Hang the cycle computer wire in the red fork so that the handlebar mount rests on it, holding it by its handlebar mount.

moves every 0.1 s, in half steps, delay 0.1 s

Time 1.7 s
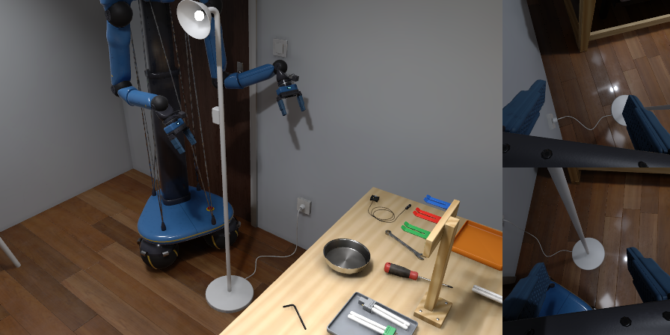C529 R427719695551582476461497408094e340671766 L550697745529580447410504457094e459673798

hold
B500499500
B500495501
B500490503
B500485505
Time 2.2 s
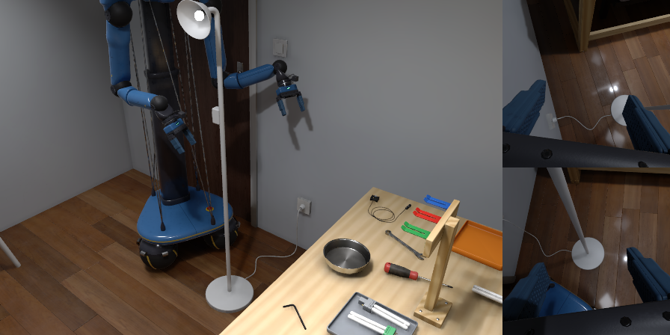C529 R426719695551582476461497408094e340671766 L549698745529580447410503457094e459673798

B500480506
B501475507
B501471508
B501467509
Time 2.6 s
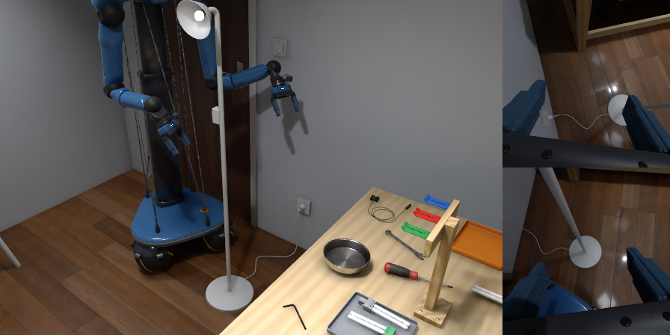C529 R420719691552582477463497407094e332671761 L542697744530580447411504455094e451673795

B501463511
B501459512
B501455513
B501451514
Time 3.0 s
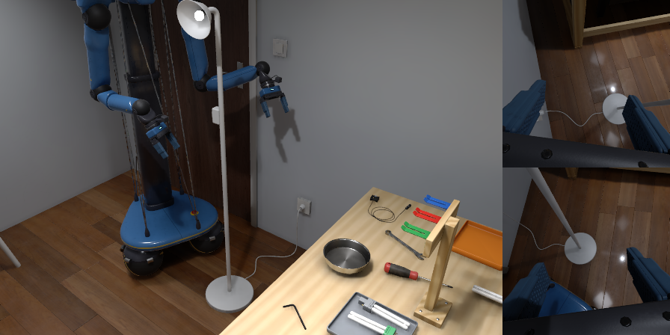C529 R408719684553582479467497406094e319671751 L528698741532580448412504452094e437673789

B501448515
B501446515
B501443516
B502441517
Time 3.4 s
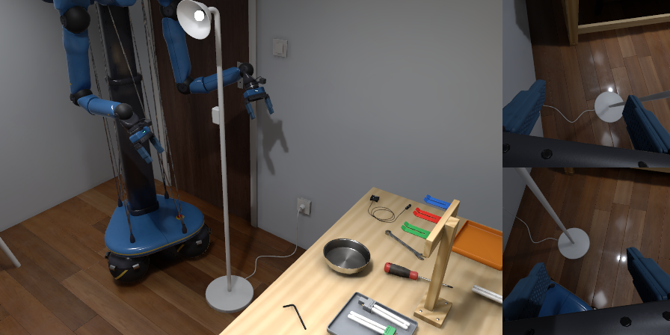C529 R392719673554582481471497404094e301671737 L509697736534580450415504448094e417673780

B502440518
B502438518
B502437518
B502436518
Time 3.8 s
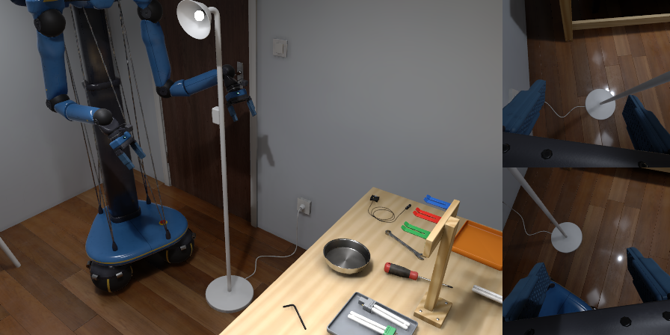C529 R375719660555582484476497403094e281671719 L489697729537580452418504443094e394673768

B501436518
B501436518
B502436519
B502438518
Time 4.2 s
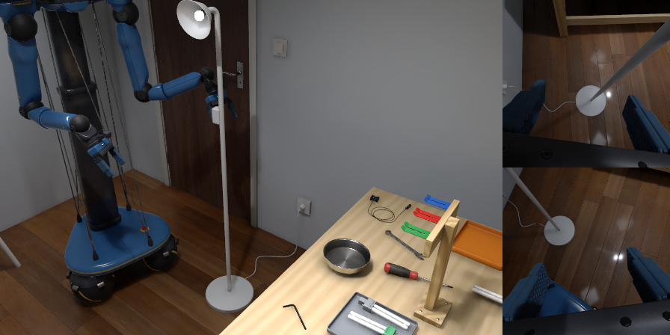C529 R357719645555582487482497402094e260671698 L467697721539580454421504439094e370673754

B502439517
B502440517
B502442517
B501445516
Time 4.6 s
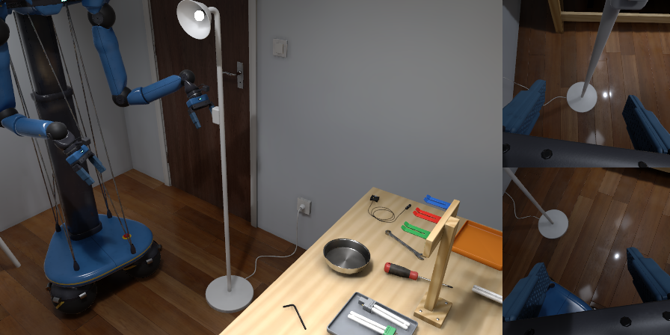C529 R342719630556582491487497401094e242671678 L447697711542580456425504434094e348673739

B501447515
B501450514
B501454514
B501457513
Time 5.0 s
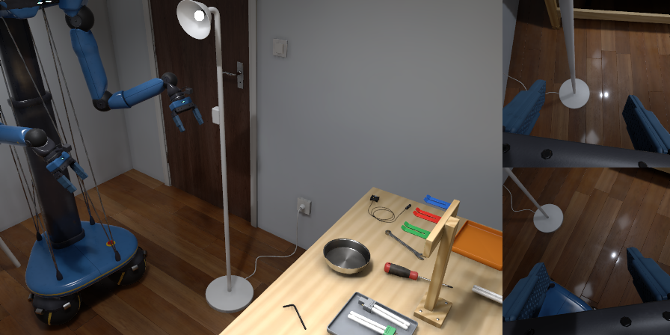C529 R329719617556582493492497400094e226671659 L430697703544580458428504431094e330673726

B501461511
B501465510
B501469509
B500473508
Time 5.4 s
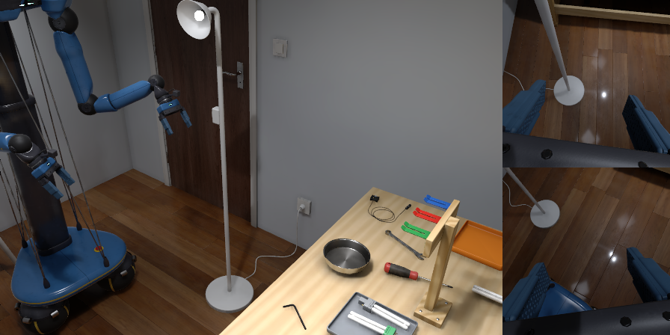C529 R320719607557582495495497400094e216671645 L419697696545580460430504429094e317673715

B500478506
B500483505
B500488503
B500493502
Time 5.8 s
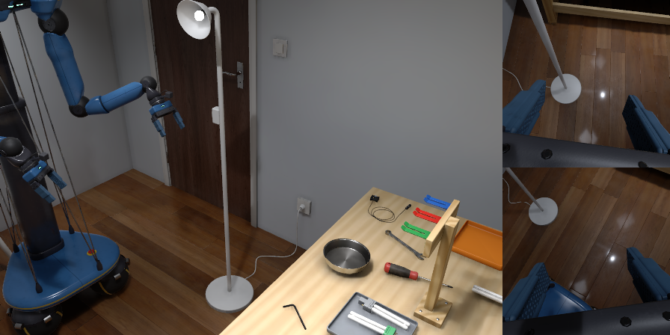C529 R316719601557582496497497400094e210671636 L412697692546580461431504427094e309673709

hold
B502500500
B504501499
B506501499
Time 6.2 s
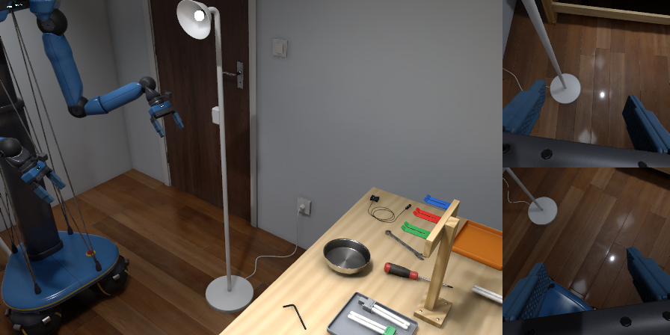C529 R316719600557582496497497400094e209671635 L412697692546580461432504427094e308673708

B508501499
B510501499
B512501498
B515502497
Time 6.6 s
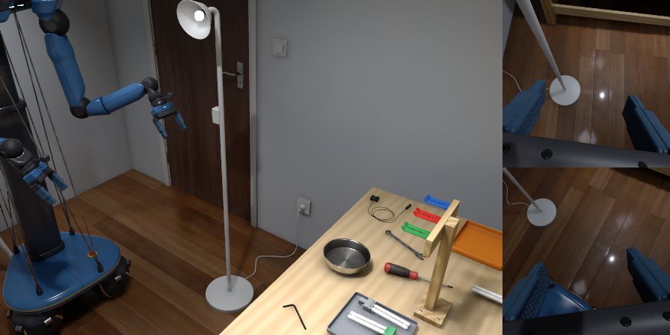C529 R318719598557582496497497400094e212671633 L415697689546580461431504427094e311673705

B517502497
B519502497
B521503497
B523503497
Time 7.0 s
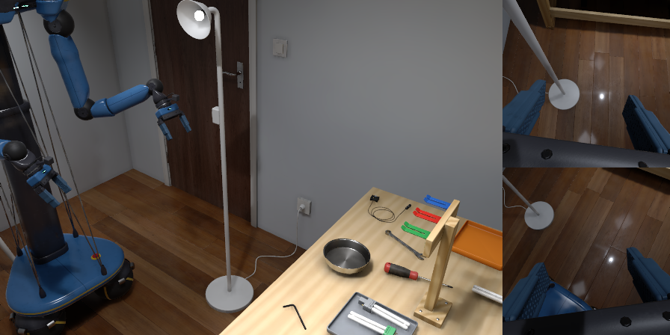C529 R324719593557582495496497400094e217671629 L422697683546580460431504428094e317673700

B524503496
B526503496
B529504496
B531504496
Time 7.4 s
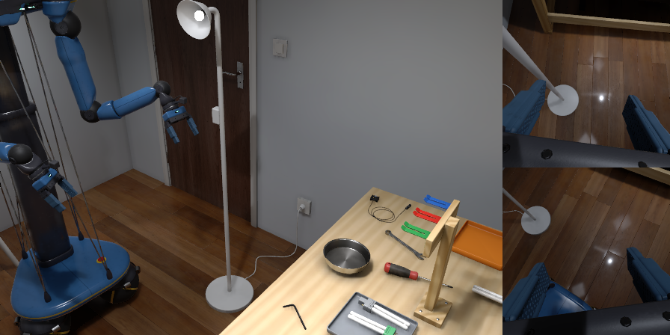C529 R332719585557582495495497400094e226671623 L431697674545580460430504429094e327673694

B532504495
B533503495
B535504494
B536504494
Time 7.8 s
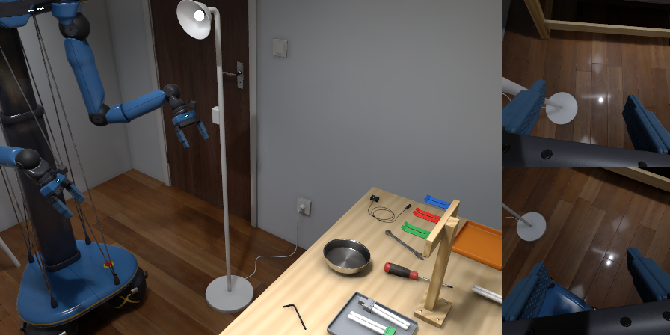C529 R343719575556582494493497400094e237671615 L443697663544580459429504430094e339673684

B537504494
B539505494
B540505494
B541505494
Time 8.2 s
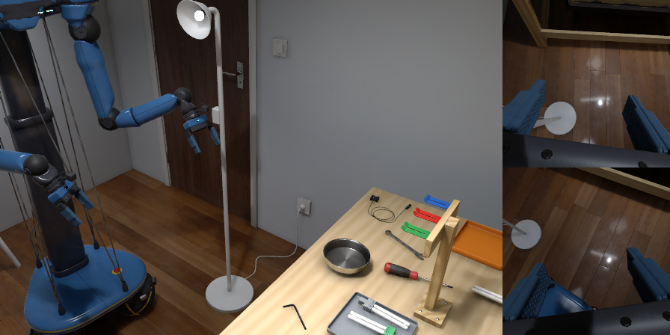C529 R355719564556582493491497400094e249671606 L457697649544580458427504431094e352673673

B542505494
B542505494
B543505493
B544505493
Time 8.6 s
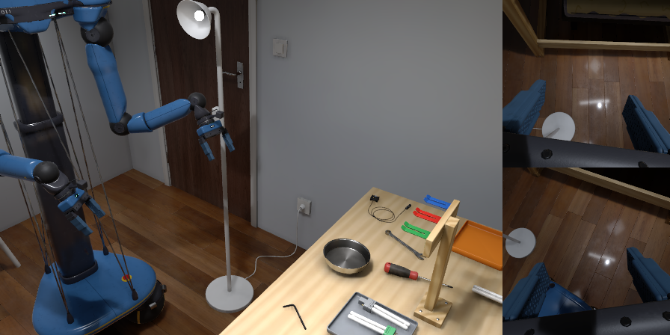C529 R368719551556582492490497401094e263671595 L472697634543580457426504433094e368673660

B544505493
B544505493
B544505493
B544505494
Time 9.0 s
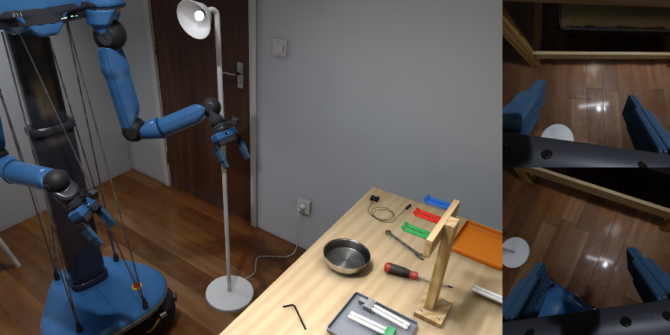C529 R382719536556582491487497401094e277671583 L487697618542580456425504434094e383673646

B545505494
B545505493
B544505493
B543506493
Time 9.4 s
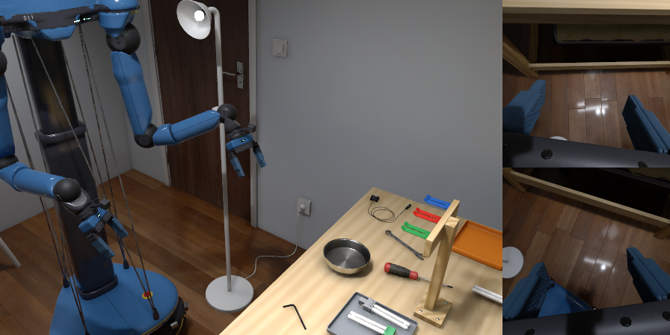C529 R395719522556582489485497401094e291671571 L502697601541580455423504436094e399673631

B543506493
B543505494
B542504494
B541505494
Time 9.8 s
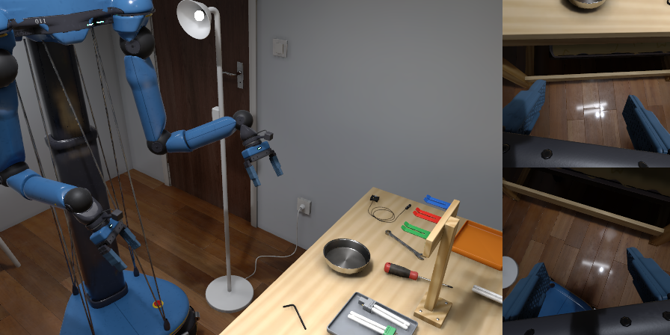C529 R408719508556582488483497401094e305671558 L516697585540580455422504437094e414673617

B540505494
B539505494
B537504494
B536504494
